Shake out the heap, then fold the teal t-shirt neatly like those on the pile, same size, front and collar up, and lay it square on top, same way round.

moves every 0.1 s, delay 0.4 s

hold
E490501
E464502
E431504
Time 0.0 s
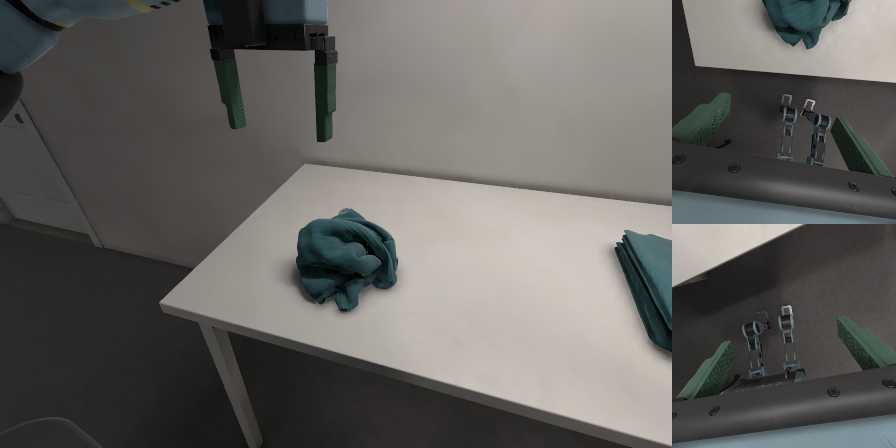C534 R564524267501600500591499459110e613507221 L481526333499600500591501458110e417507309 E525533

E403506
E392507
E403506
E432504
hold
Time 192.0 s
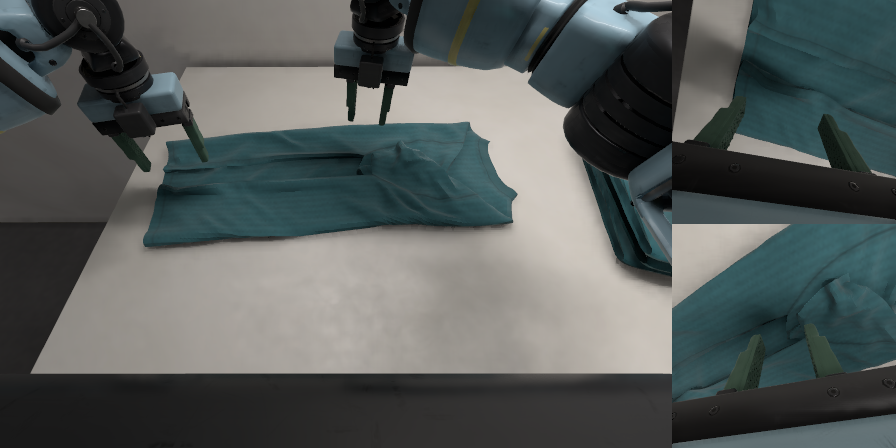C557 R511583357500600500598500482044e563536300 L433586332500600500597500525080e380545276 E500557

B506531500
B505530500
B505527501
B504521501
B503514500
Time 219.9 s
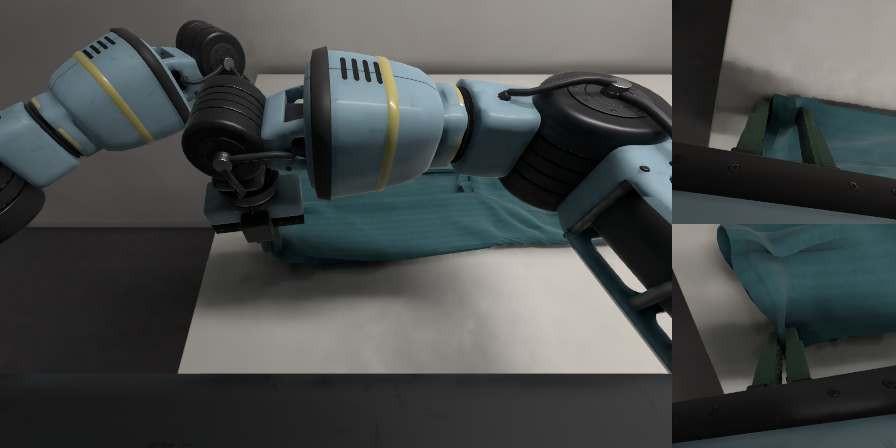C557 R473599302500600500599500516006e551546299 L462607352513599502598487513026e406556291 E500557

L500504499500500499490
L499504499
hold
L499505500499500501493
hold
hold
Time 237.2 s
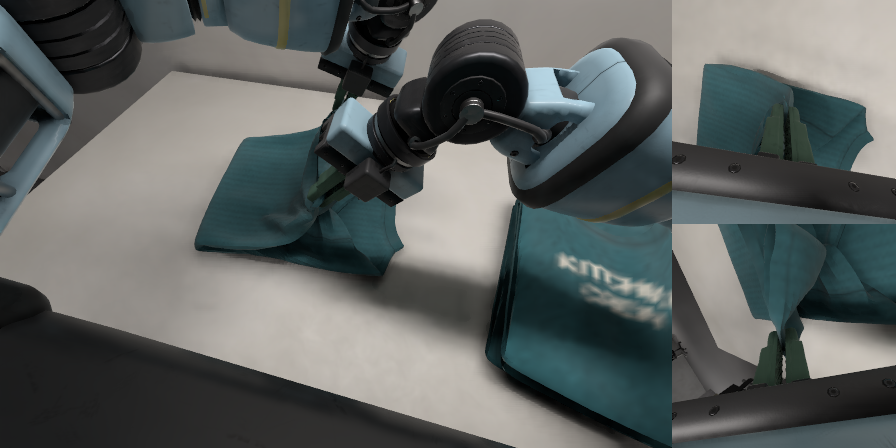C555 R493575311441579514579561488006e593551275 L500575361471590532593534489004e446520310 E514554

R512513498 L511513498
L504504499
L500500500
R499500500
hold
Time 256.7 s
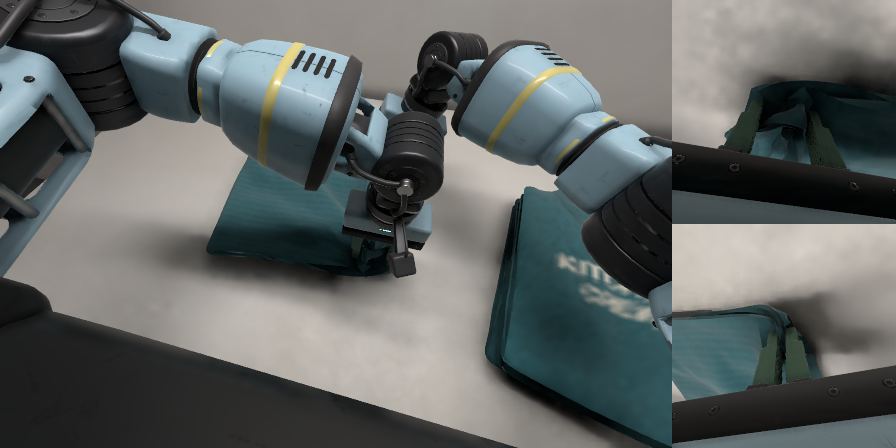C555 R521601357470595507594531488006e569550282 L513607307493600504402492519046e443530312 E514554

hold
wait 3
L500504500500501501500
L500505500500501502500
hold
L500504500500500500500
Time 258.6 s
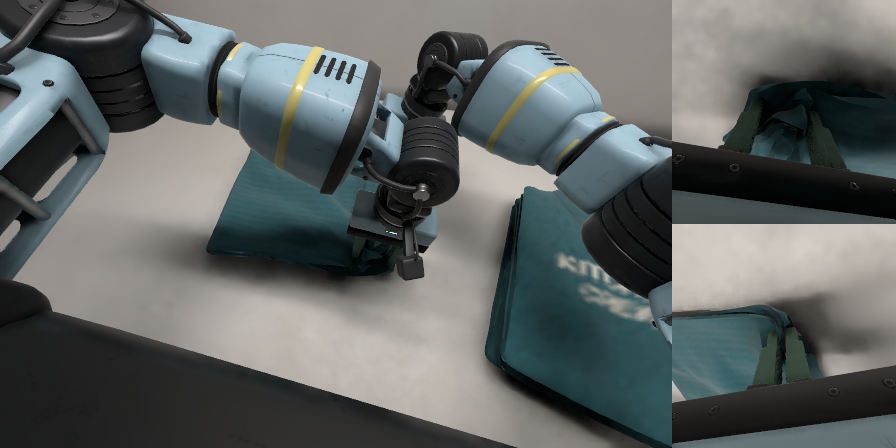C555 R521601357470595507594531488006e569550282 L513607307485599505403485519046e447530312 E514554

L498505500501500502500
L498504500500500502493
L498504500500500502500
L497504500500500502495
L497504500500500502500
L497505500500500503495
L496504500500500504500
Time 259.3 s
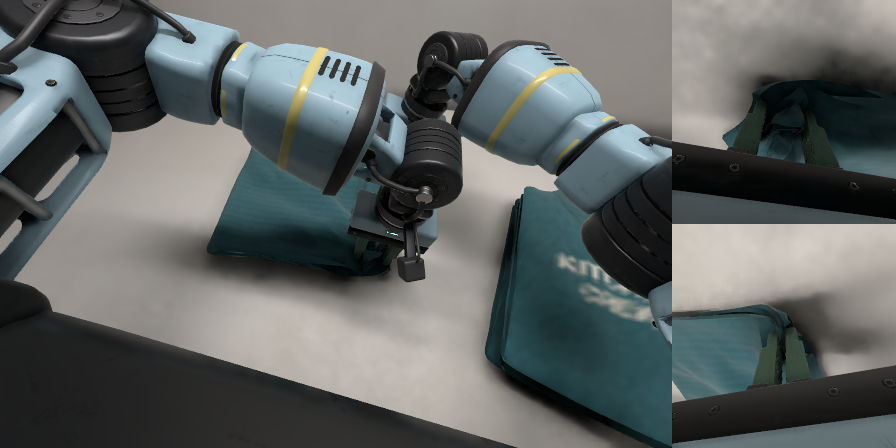C555 R521601357470595507594531488006e569550283 L512607307483598506403482519037e449530312 E514554

L497504500500500504494
L497504500501500504500
L496504500501500505494
L496504501501500506500
L497504501501500507494
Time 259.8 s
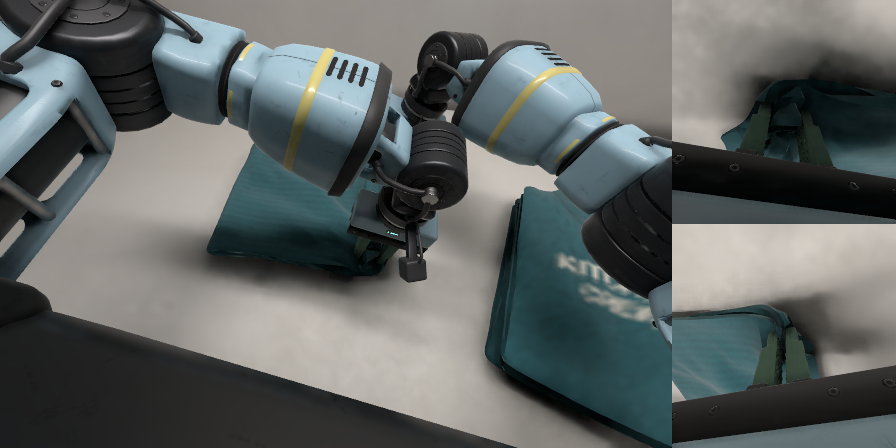C555 R521601357470595507594531488006e569550282 L511607308478597507404477519028e450530311 E514554

L496504500501500508500
L496504500501500507495
L496504501500500505500
L496503501500500503496
hold
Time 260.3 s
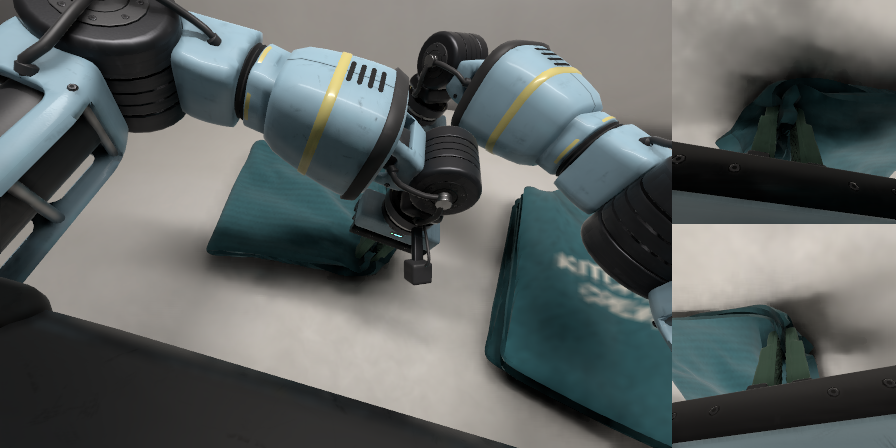C555 R521601357470595507594531488006e569550283 L510607308468594509407467518015e455529310 E514554

L498503500
L498504500
L498504500500500500497
L498504500500500500505
L498504500500500500490
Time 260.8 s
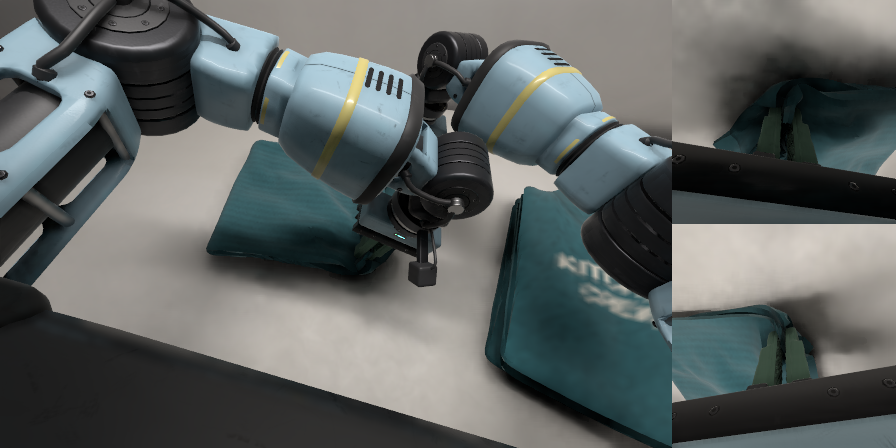C555 R521601357470595507594531488006e569550282 L509607308462592509410460517009e458529309 E514554

hold
hold
L499505500
hold
hold
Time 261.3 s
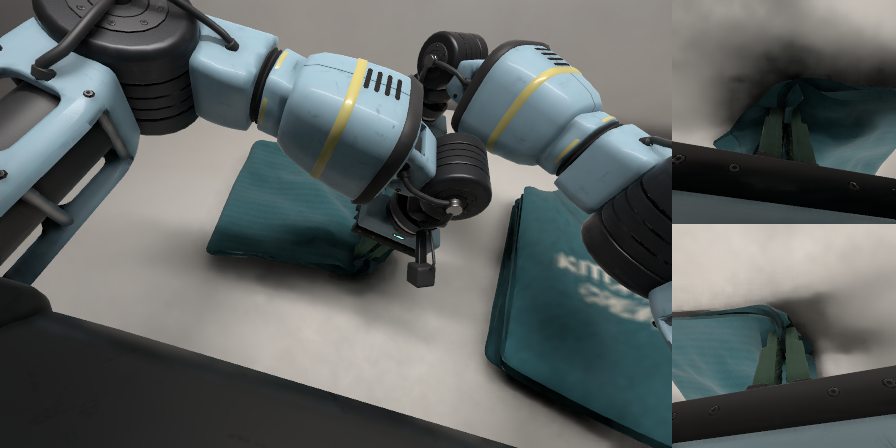C555 R521601357470595507594531488006e569550282 L508607308461592510410460517006e457529309 E514554

hold
hold
L499504500
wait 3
R499495501 L499498500
R498489501 L499490500499500499500
R497486501 L500484499499500497500
R496487501 L501480499499500495500
R496488501 L502477500499501494500
R497488501 L501479500498501495500
R499492501 L501487500499500497500
hold
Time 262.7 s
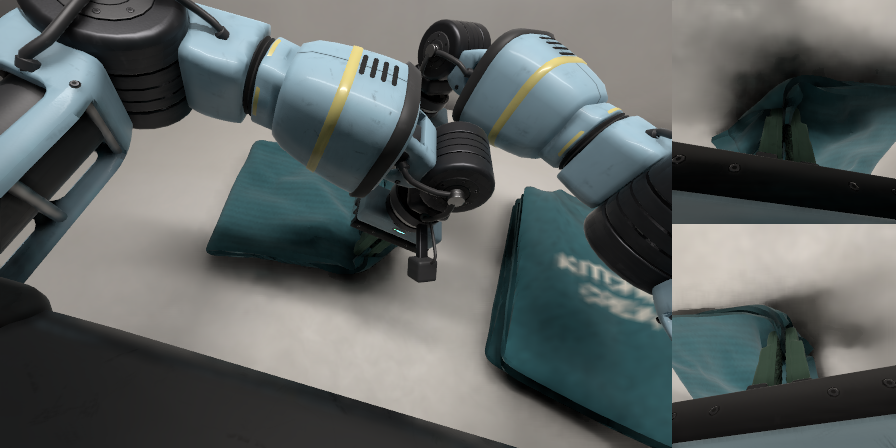C555 R520597357470595507594531488006e569548283 L508603308463593509409462518006e456527309 E514554

hold
L500500500
hold
hold
hold
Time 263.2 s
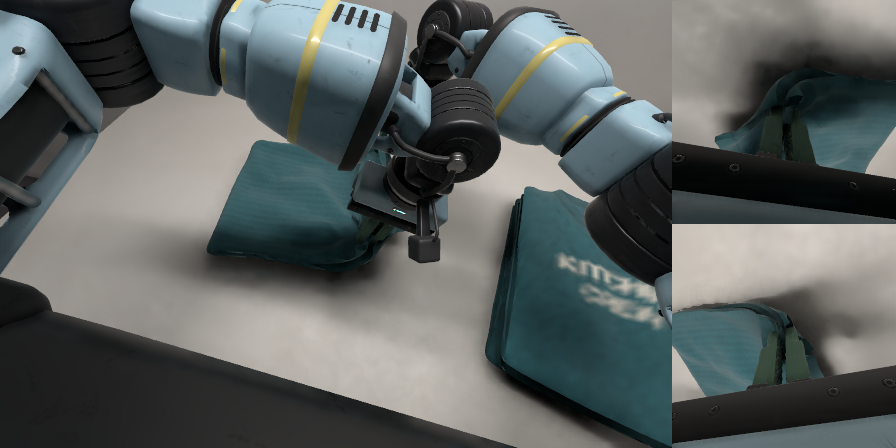C555 R519593357470595507594531488006e567546283 L509595308470595508407469518006e451523310 E514554

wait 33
R500499500 L500499500
R498494499501501499500 L498494500500501498500
R496487499502503498500 L495488499
R495482499502503498500 L493483498501501498500
R494480498501502498500 L493481498500501498500
R493478498500502498500 L492478498499501498500
R492476497500502498500 L491476498
R491474497501502498500 L490475497499500498500
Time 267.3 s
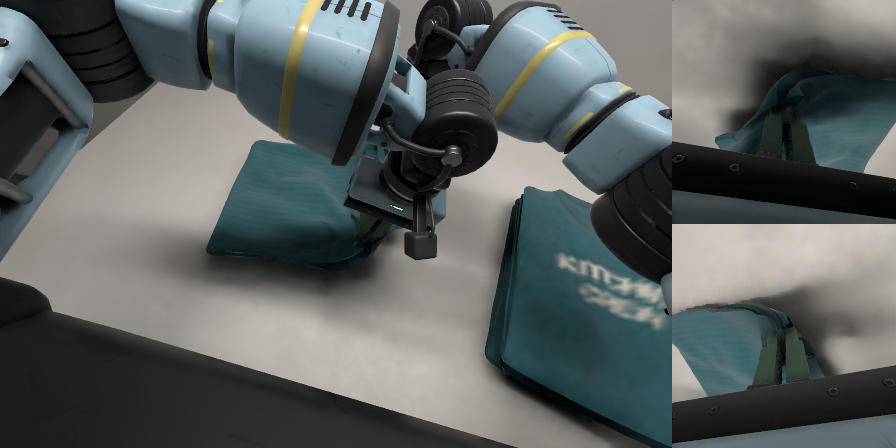C555 R518590357471595509594530486006e568544283 L508592308471595508406470519006e449521310 E514554

R491474496501502498500 L490475497499501498500
R490475496 L490475497499501498500
R490475496501502498500 L489475497
R490476497501502497500 L489477496499500499500e485486495
R489479496501502497500 L489479496499501498500
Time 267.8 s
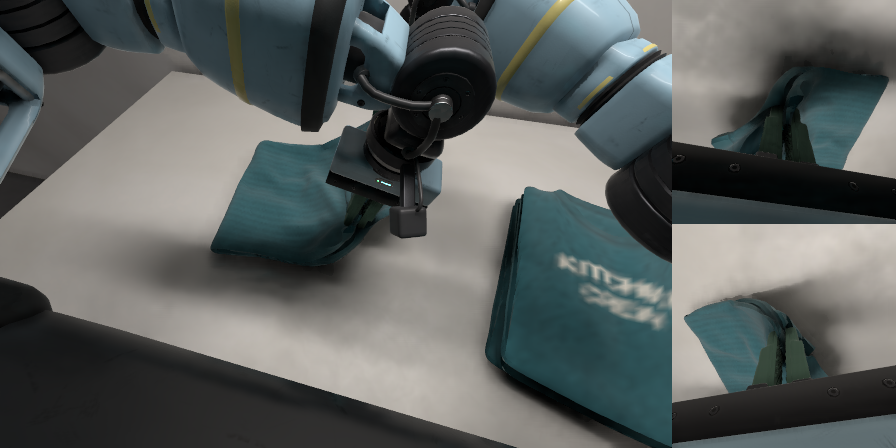C555 R514578356475596511595527483006e566537283 L503580306475596509406474520006e441515309 E514554

R489482496 L488482496
R489486496501502498500 L489485496498501499500
R493492498 L493491497
R497497499
hold
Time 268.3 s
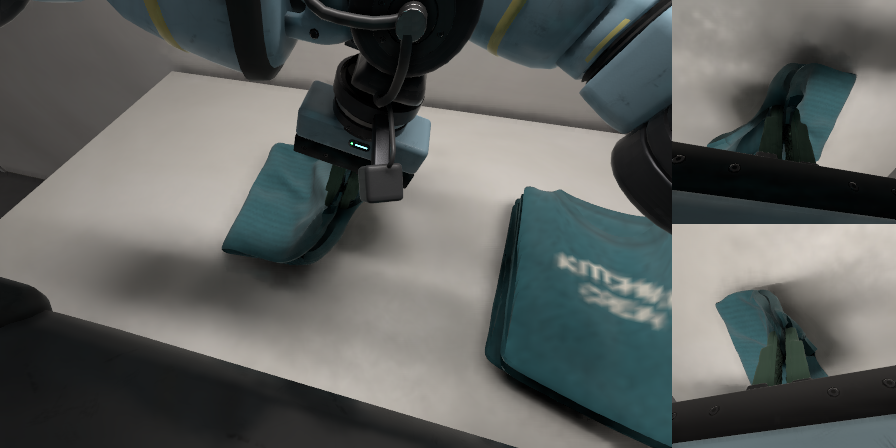C555 R509565353479597512595523480006e560529283 L497568304479597509405477521006e432508307 E514554

hold
hold
hold
hold
hold
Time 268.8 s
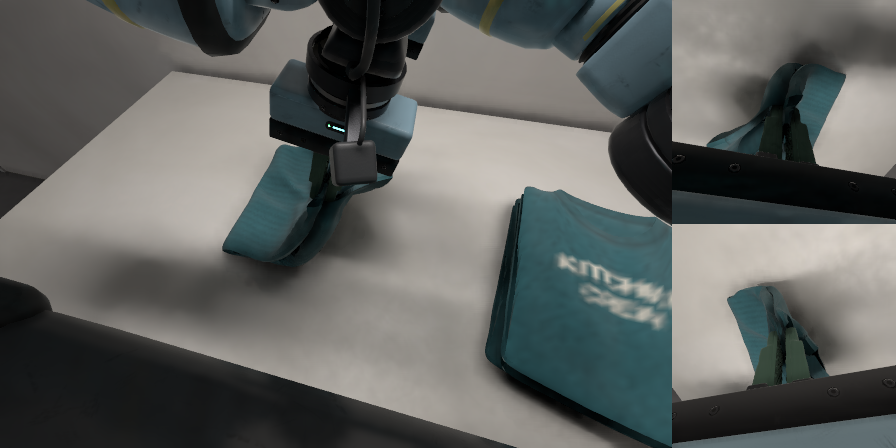C555 R506561352480597512595522478006e558527283 L494564303480598508405479522006e428506306 E514554

hold
R498498498500502498500 L498498498500502499500
R497497495499503498500 L496497495501503499500
R496496493498503498500 L494495493502504498500
R498496492496503498500 L494495493503504498500
R498495492496503499500 L493495493502503498500
R497496493496503499500 L493496494502503498500
R499497496 L496497496
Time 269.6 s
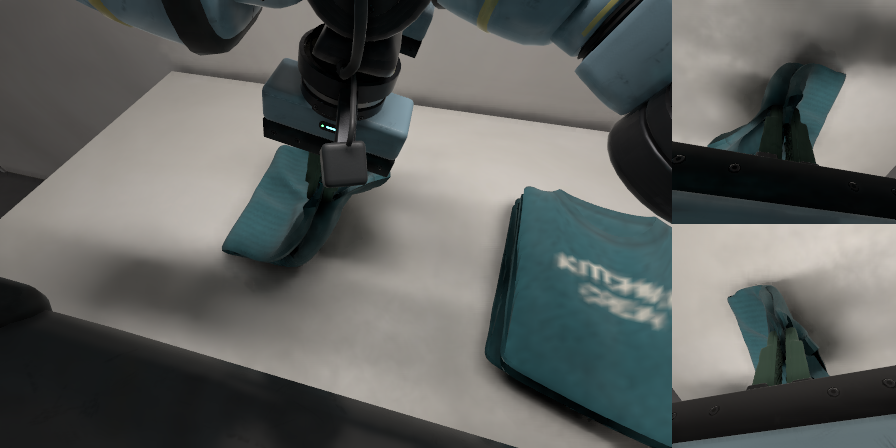C555 R505560351481598511595521476006e557526282 L493563302482598509405480524006e426506305 E514554

hold
hold
hold
R500499500
R500494500e499495499 L499495500500500499500e498493498
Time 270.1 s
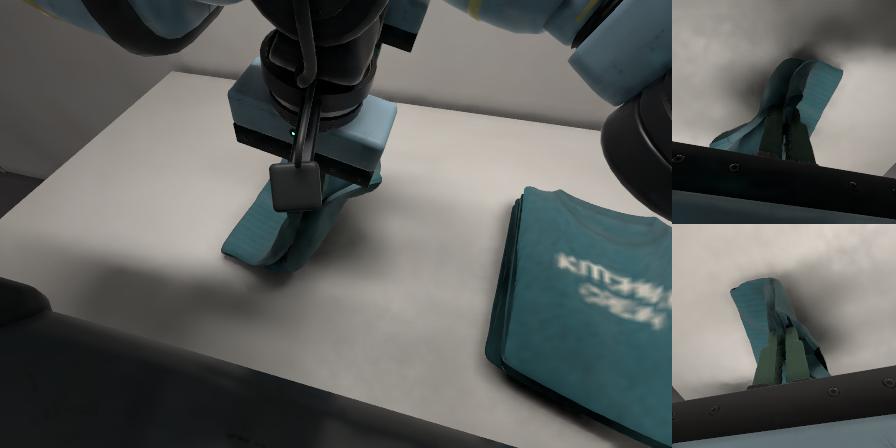C555 R504558347484599505594517471006e554524282 L490561299485598514406482528006e422505304 E514554

R500485500e497486498 L500486500e498485496
R500477499e495478496 L500477499501500499500e499478495
R500473499e493474495 L500473499e499475495
R499471500e492473495 L500471500e499474494
R499475500500500500500e491475495 L500475500e500475495
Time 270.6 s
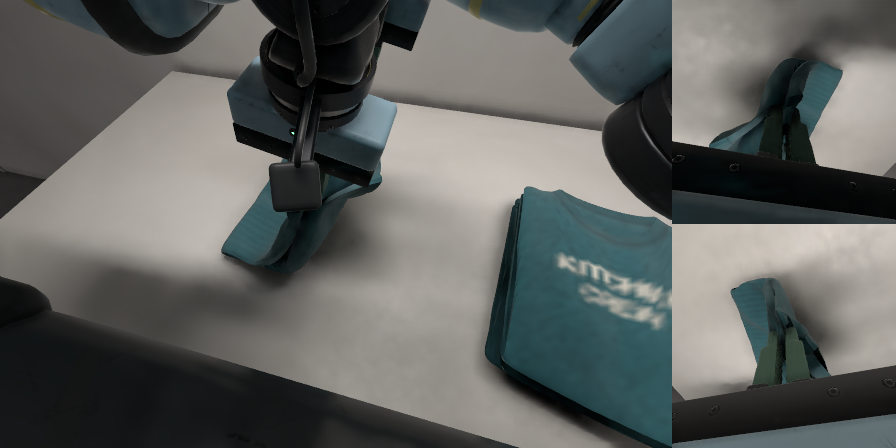C555 R504558347484599505594517471006e554524282 L490561299485598514406482528006e421504304 E514554

R500480500e493477495 L500479500e500476495
R501487501e494481496 L500486500e500479496
R500497501 L500496500499500500500e500490499
hold
R500503501499500500500
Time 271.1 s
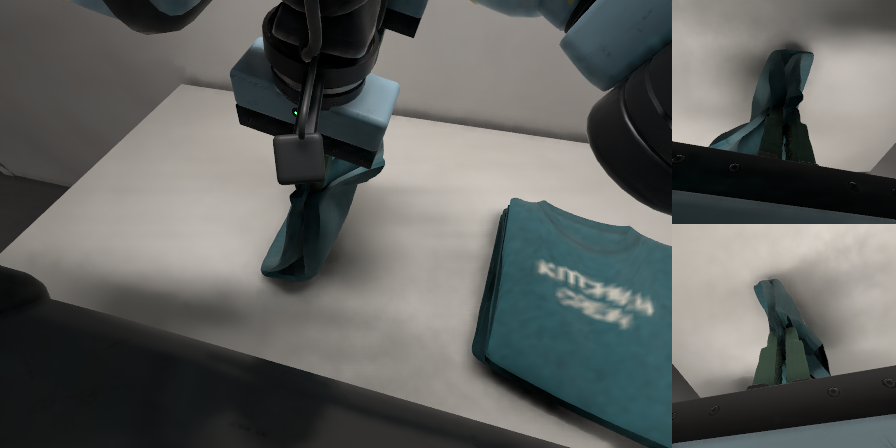C555 R505556351484598506594517471006e551523283 L491559302486598515406482528006e422503305 E514554

hold
R500497499 L500498500
hold
hold
hold
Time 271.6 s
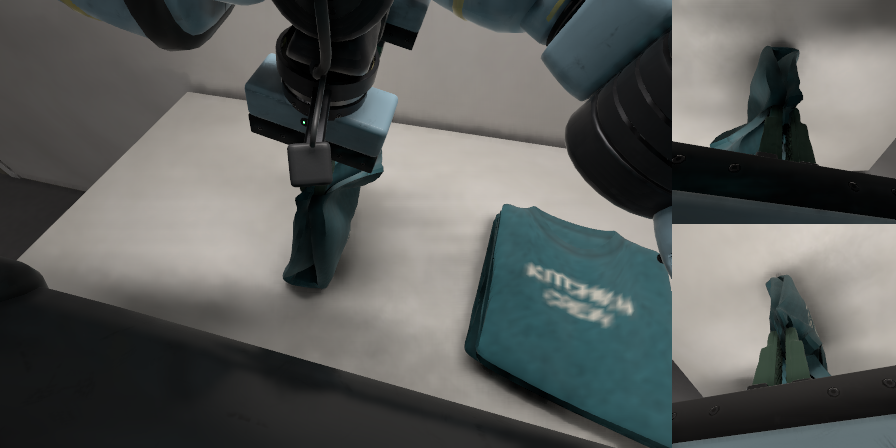C555 R506560353484599505594517471006e550525284 L491563305486598514406482528006e422505306 E514554

hold
hold
R500500500
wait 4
R504495497500500501500 L504495497
R507490494499500502500 L506491495
R511486491499503501500 L504487494500504500500
R511486490499507500500 L499486495500508500500
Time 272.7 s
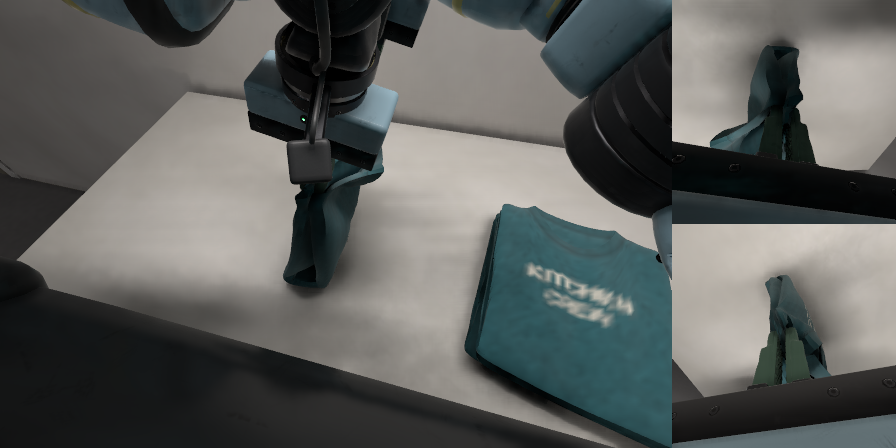C555 R506560353484599505594517471006e550525284 L491562305486598514406482528006e422505306 E514554

R511485490500510500500 L495486496500510500500
R510485489500511501500 L493485496500510500500
R511485488500511501500 L493486497500511500500
R511487487499512500500 L493487497500512500500
R511490486499513499500 L492490497499513500500
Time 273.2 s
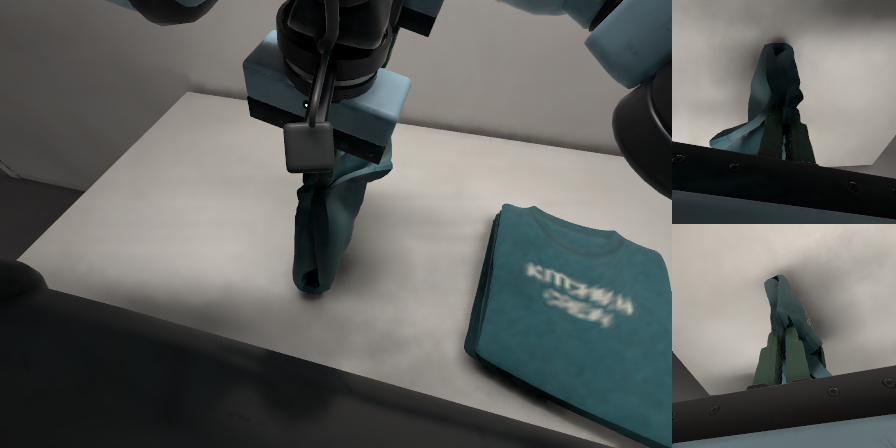C555 R510555350483598505592518466006e558523284 L492558303487598515407482533006e423502305 E514554

R510494485499513499500 L491493498499513499500
R510496484498513500500 L490497499499514499500
R509498483498514500500 L490498499499514499500
R509498482497514499500 L490498499498514498500
R508497481497514499500 L490497500498515498500
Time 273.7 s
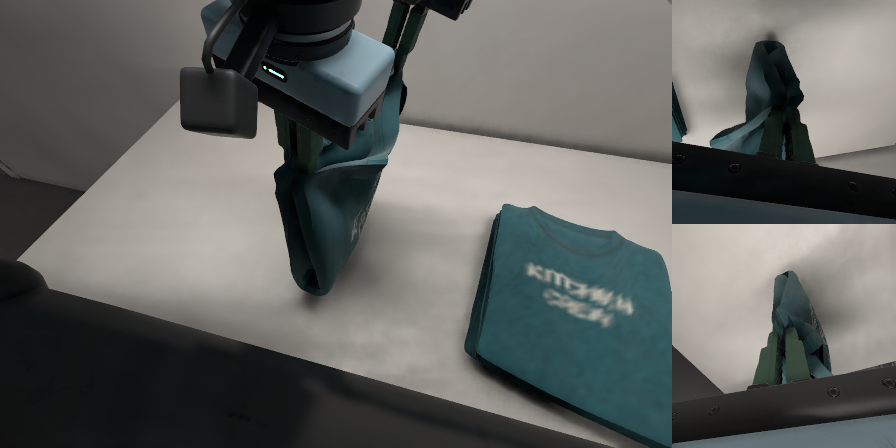C555 R516548344484598508583518447006e570520283 L489551301490598517417482552006e418502304 E514554

R507496481496515499500 L490497501498516498500e482507497
R507496480496516499500 L491496502497516498500
R506496479496516499500e511489493 L491495502497516498500
R506495479496515499500e511485491 L491495503497516498500
R504495478495515499500e510487491 L491495503497516499500
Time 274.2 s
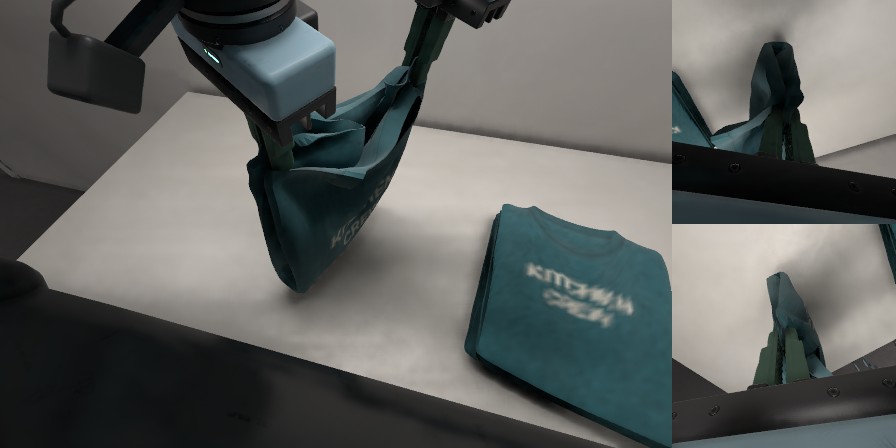C555 R521546335487599509568515429006e580519280 L484549300497599517431486571006e409506303 E514554

R503495478495516499500 L491496503496516499500
R502495478495516500500 L493495504496516499500
R502495478495516500500 L493495505496516499500
R501494478495515500500 L494494505496516499500
R500494478496515500500 L495494505496515499500
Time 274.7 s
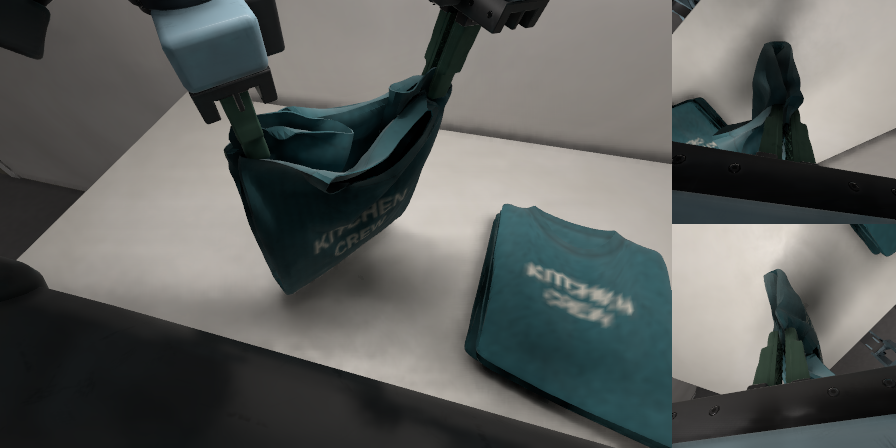C555 R524544323492600504543508410006e587514276 L478547302505599510457493590006e400511302 E514554

R498494478496515500500 L495495504497515500500
R498494478496515500500 L496495504497515500500
R497495479496515500500 L497495505497515500500
R496495480497514500500 L497495505497515500500
R495495481497513500500 L498496505498514501500e501500501
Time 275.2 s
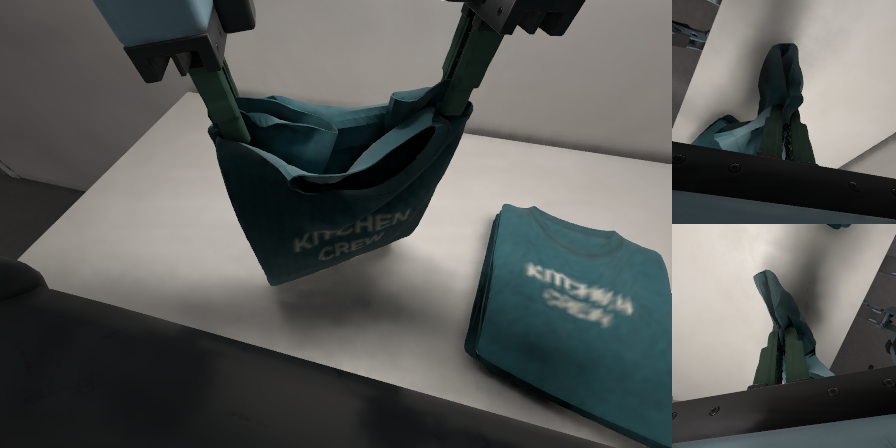C555 R525541311492600499515500401006e591511273 L475544304509600500486501599006e397515302 E514554

R495495482498513500500 L498496505499513501500e503494499
R494496483498513500500e503490493 L499496505499513500500e501492497
R494496484499512501500 L499496504499512500500e500494498
R494497485499511501500 L499497504500511500500e501494498
R493498486499511500500 L499498504500511500500e501492497
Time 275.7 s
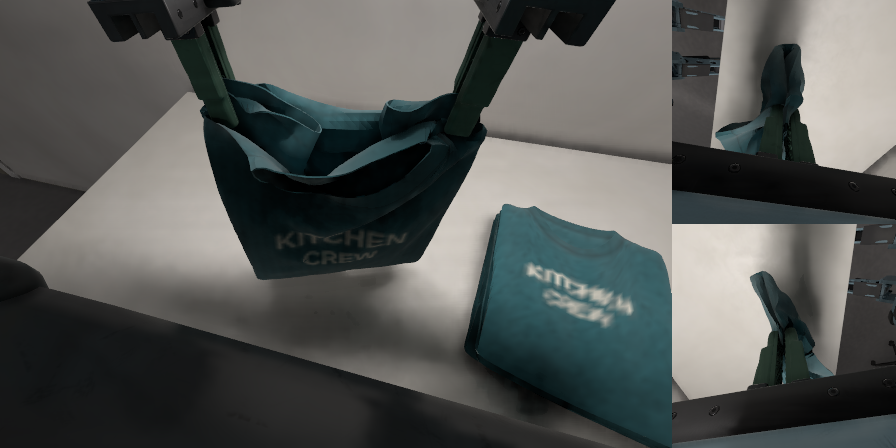C555 R523538300492600495488494401006e594508270 L473542306508599492513506599006e398517303 E514554

R493498488500510500500 L499498504500510500500
R493498490500509500500 L499498503500509500500
R496500494
R499500498
hold
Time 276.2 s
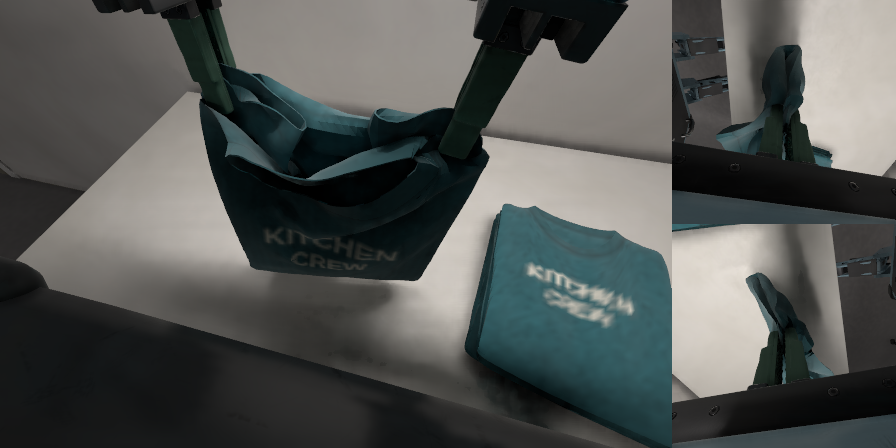C555 R520537291490599495466492406006e595503267 L472540309505599490535508593006e398513302 E514554

hold
L500500500500501500500
hold
hold
hold
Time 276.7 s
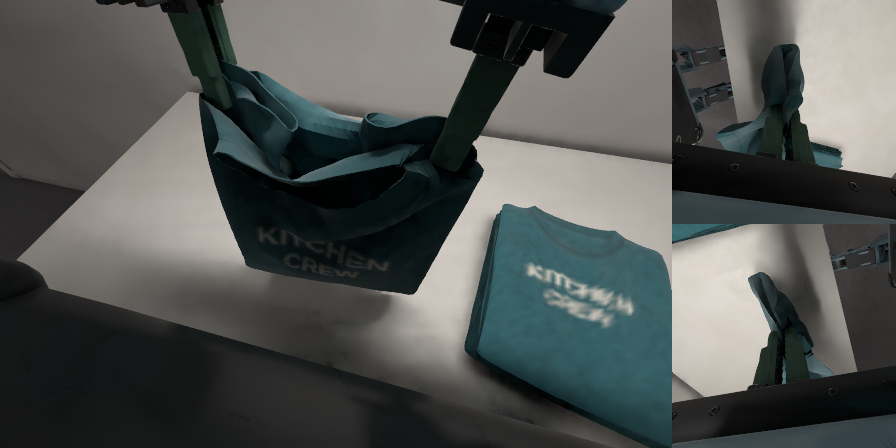C555 R518536288490599496459492409006e595502266 L472539310504599489542508591006e399513302 E514554

hold
hold
hold
hold
hold
